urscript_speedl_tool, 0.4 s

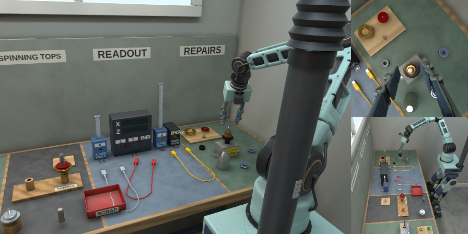R 247 452 1095, -1 93 36, 100 0 2, 45. Base. Camera 621, 1 38 93, 100 -3 0

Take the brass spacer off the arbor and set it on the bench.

speedl(in_tool([-0.031, -0.001, 0.081, 0.00, 0.00, 0.00]), a=5)
rq_move(232)
set_base([0.000, 0.000, 0.000])
